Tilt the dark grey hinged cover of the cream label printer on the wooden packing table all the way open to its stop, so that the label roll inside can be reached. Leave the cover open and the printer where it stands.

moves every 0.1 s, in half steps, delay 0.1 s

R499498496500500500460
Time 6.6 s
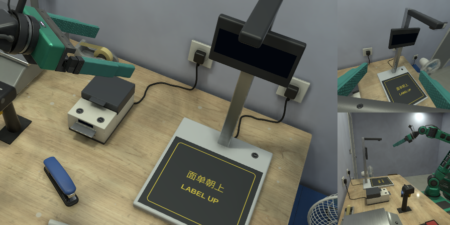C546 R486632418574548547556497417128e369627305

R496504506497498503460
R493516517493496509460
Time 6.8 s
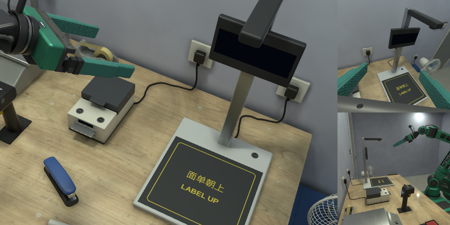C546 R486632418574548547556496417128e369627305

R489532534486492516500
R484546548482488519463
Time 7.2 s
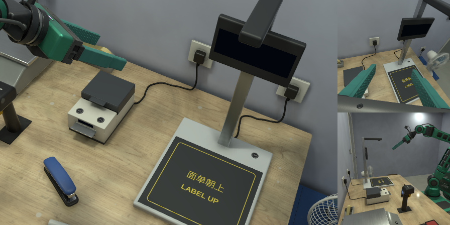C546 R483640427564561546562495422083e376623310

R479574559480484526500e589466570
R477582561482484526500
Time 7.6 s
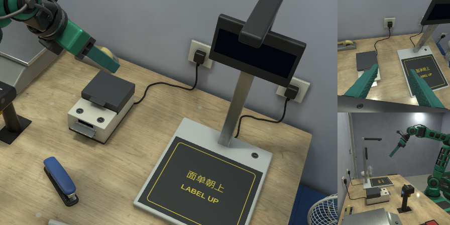C546 R479657441546578542571496430076e390618320

R477588553487486522500
R478588551488488519500
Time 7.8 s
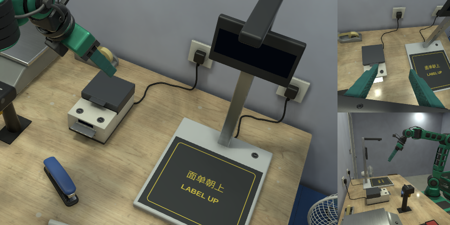C546 R476667447537584539575498434076e398616324

R479590548490490519500
R481590547491490516500
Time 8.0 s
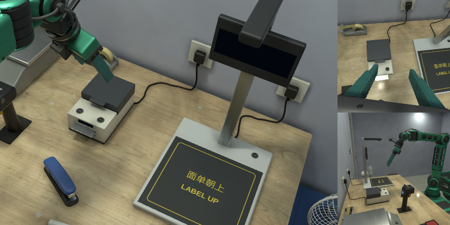C546 R474677453529588537578501437076e406615329

R482592545492490513500
R483592542493490511500
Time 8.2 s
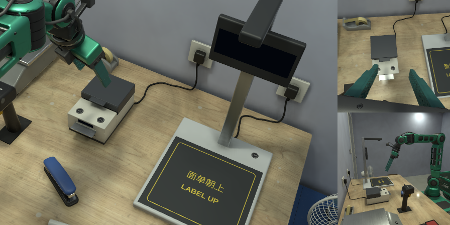C546 R472687458523591534580503440076e414615334

R487578534495490508500
R493554522497492503500e555512559
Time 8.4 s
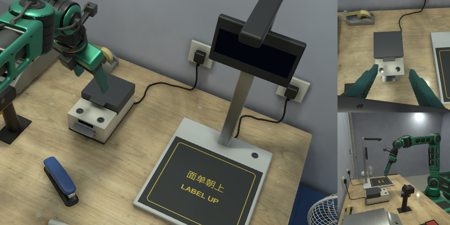C546 R471697463518593533582505442076e422615339

R494538513498492501500e527510552
R495536515499490498500e520510555
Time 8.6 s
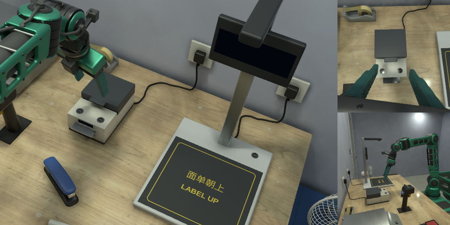C546 R470702465516593532583505445076e426616343

R497540516497490499500e517512558
R497536514499492498500e510512558
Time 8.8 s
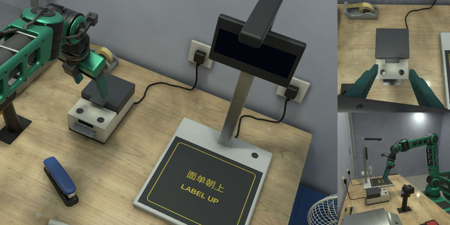C546 R470706467515594532585504448076e425616345

R498530511499492498500e503512556
R499526509499492498500e497512556
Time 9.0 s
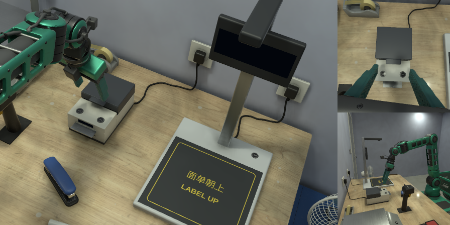C546 R470711469515594532587503450076e425617349

R499526509499492498500e493512558
R499526509499492498500e488514560
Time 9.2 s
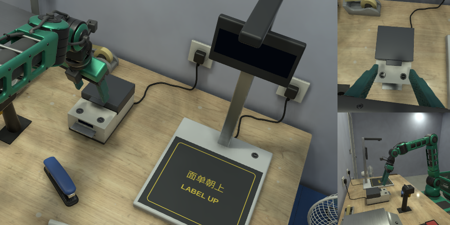C546 R470714470514594532588502453076e424617351

R502528510499490496500e483516566
R501526508499490496500e481516566
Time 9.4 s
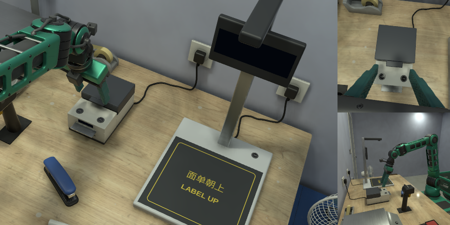C546 R470717471514594532590501456076e422617354

R499512504e489514553
hold
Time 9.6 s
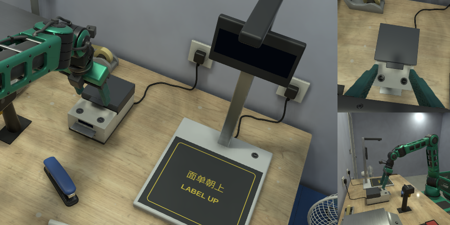C546 R470720472514594532591500459076e420618357

hold
R499498496
hold
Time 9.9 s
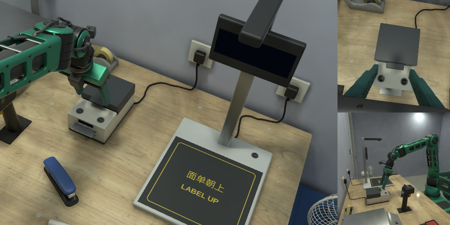C546 R470720472514594532591500459076e419618358

R499502498
R504516499
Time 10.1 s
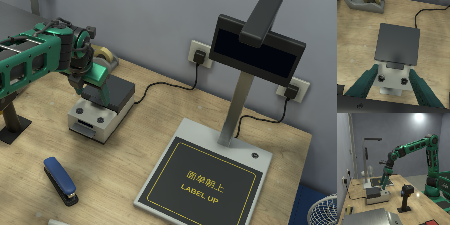C546 R470720472514594532591500459076e419618358

R505530502502500499488
R506532504
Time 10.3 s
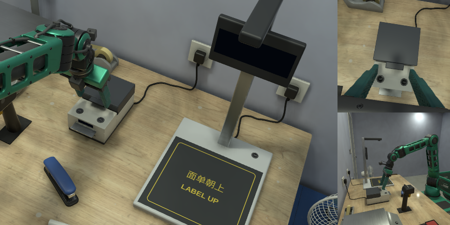C546 R471723473514594532591500459076e419619359

R503526503
R503520501
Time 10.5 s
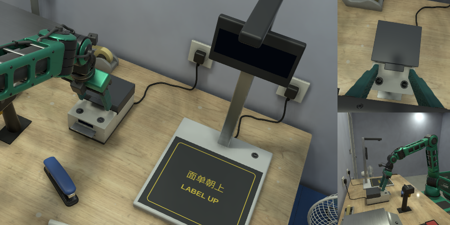C546 R472726473514594532591500459064e420619361

R501512502
hold
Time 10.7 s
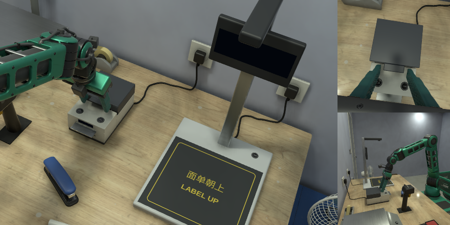C546 R472729474514594532591500459064e420620362

hold
R499498498500500500481
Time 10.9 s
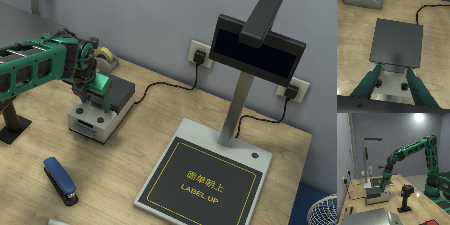C546 R472729474514594532591500459064e420620363

hold
hold
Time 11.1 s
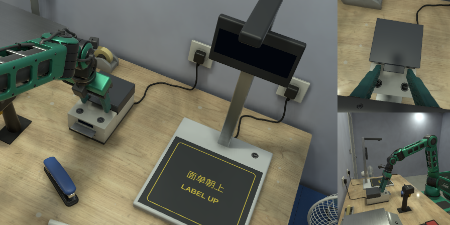C546 R472729474514594532591500459064e420620363

hold
hold
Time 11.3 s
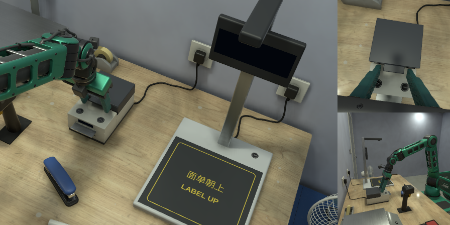C546 R472729474514594532591500459059e420620363

hold
R499494498
R500488500500500500495
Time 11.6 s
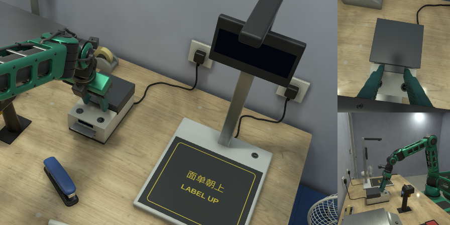C546 R472729474514594532591500459050e420620363

R501478502
R503464508
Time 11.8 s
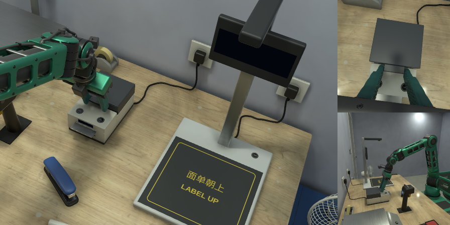C546 R472729474514594532591500459050e420620364

R506460511
R509450520500500500500
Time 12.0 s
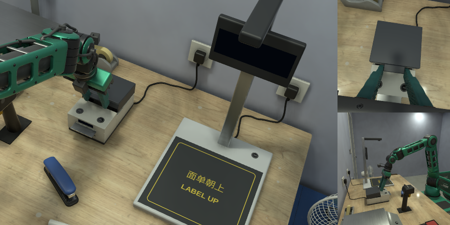C546 R472726475514594531591500459050e420620363

R512448528
R516448532
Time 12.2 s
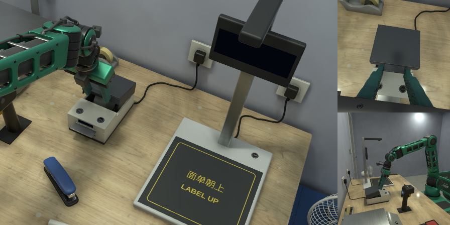C546 R473721477514594531591500459050e420620364

R518452538500500500500
R519458542
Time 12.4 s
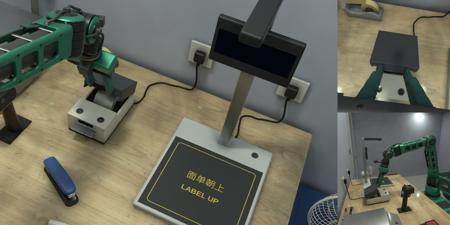C546 R475716481513594530591500459050e421621367

R520464544500500500500
R521470548500500500500
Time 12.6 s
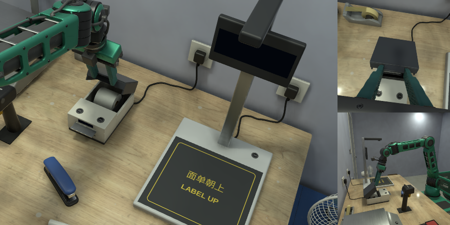C546 R477711486513595529591500459050e423623371

R525474553498500501500
R525480553498500501505
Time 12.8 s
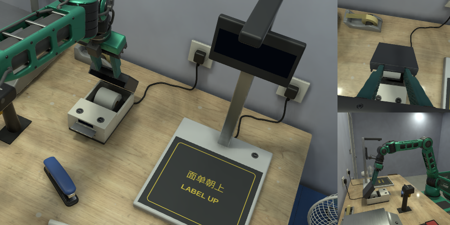C546 R480708491513595528591500459050e425625377

R526486554500500500504e549558589
R526494554500500500500
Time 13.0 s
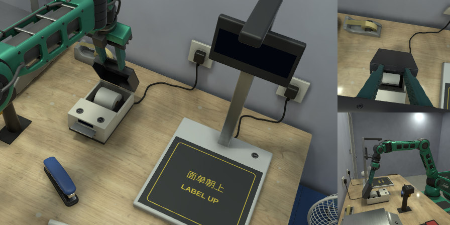C546 R482706497512596527591500459050e429629383

R524500555
R524506555500500500500
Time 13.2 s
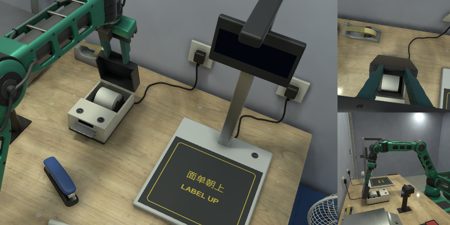C546 R485705503512596526591500458050e433634390

R523510553
R520512544500500500500
